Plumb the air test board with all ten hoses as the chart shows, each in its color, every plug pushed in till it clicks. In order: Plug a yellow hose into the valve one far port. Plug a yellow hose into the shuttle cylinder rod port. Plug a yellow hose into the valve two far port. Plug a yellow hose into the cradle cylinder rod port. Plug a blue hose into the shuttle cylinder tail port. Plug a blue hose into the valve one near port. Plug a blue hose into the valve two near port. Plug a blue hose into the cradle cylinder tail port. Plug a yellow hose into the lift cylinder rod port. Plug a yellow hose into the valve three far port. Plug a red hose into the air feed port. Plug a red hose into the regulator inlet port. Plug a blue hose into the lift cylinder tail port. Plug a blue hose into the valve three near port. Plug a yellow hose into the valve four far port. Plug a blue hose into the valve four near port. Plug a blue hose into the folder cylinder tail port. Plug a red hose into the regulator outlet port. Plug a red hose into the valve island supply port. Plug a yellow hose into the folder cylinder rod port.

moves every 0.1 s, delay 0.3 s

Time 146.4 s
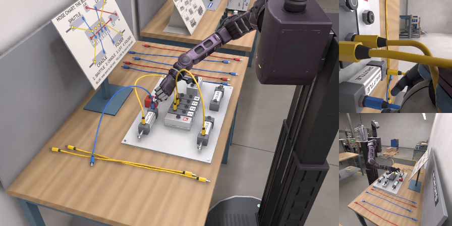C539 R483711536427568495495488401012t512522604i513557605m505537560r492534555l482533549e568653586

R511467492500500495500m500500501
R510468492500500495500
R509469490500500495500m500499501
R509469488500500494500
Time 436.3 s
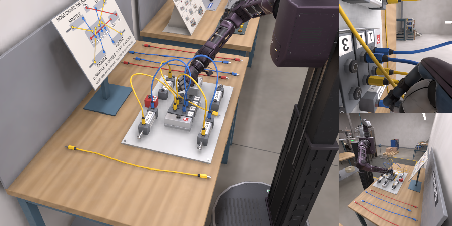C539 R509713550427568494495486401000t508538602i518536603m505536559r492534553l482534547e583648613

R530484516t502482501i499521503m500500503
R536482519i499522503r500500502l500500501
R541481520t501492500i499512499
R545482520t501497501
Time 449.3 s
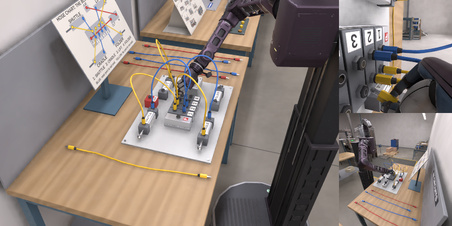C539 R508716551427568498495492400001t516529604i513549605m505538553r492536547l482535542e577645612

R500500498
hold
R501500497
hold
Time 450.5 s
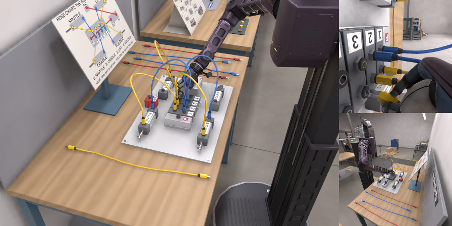C539 R508716550427568498495492400001t515530604i514549606m505538553r492536547l482535542e577645612

R501499501t501528485i506469482
R501498504
hold
R500499500
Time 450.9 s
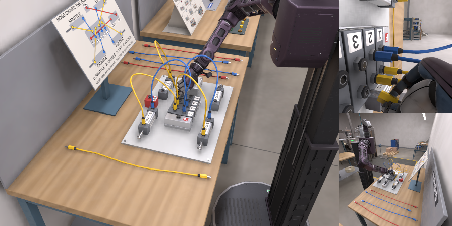C539 R508716550427568498495492400001t515530604i514549606m505538553r492536547l482535542e577646612

hold
Rt508528486
hold
hold
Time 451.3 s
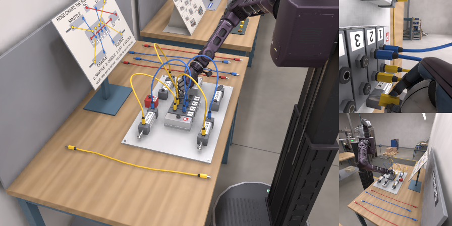C539 R509715552427568498495492400001t509530603i514549605m505538553r492536547l482535542e579646612

Rt512528486i506471483
hold
hold
hold
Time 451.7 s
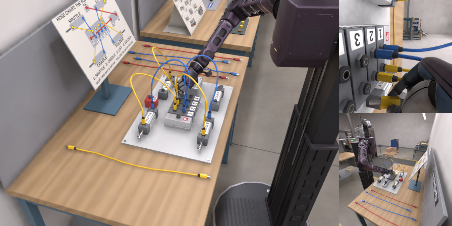C539 R508716552427568498495492400000t507530603i514548605m505538553r492536547l482535542e579646612

R501498499
R501497499
R501500497498501500500e494495500
R501503494496500500500e490495498
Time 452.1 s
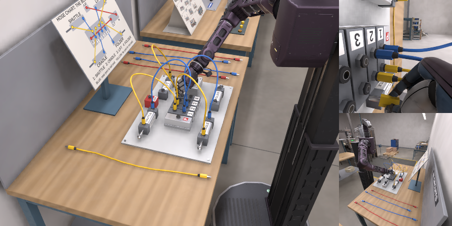C539 R509716552427568498495492400002t511529604i513549605m505538553r492536547l482535542e579646613

R501502493e492497498
hold
hold
hold
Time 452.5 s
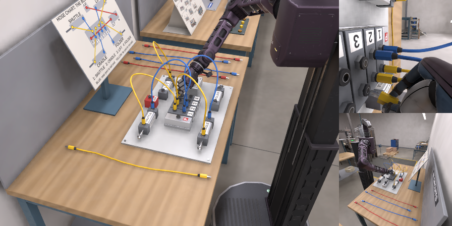C539 R509716551427568496495489401002t514529604i513548605m505538553r492536547l482535542e576645612

R501500499
hold
hold
hold
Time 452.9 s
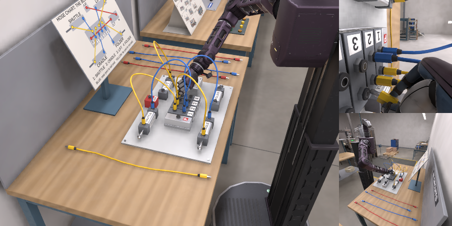C539 R509716550427568495495488401002t515529604i513548605m505538553r492536547l482535542e576645612

hold
hold
hold
R500498500
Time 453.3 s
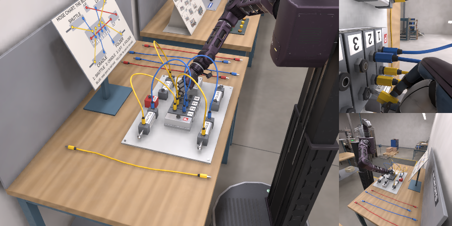C539 R509716550427568495495488401002t515528604i513548605m505538553r492536547l482535542e576645612

R499498502t502530485
hold
hold
hold
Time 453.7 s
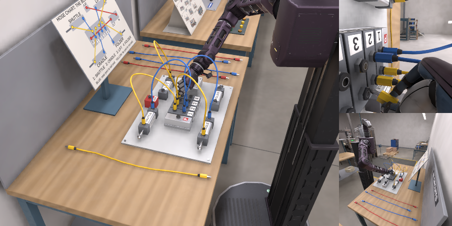C539 R509716551427568495495488401002t516528604i513548605m505538553r492536547l482535542e576644612

hold
hold
hold
hold
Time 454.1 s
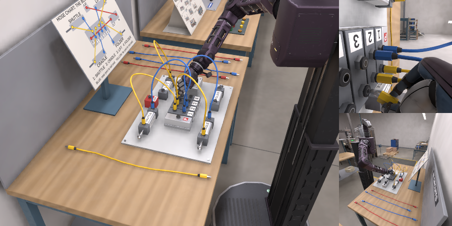C539 R509716551427568495495488401002t515529604i513548605m505538553r492536547l482535542e576644612

hold
R500499499
hold
R500500499
R501502499t501529485
R502504498
R503504498
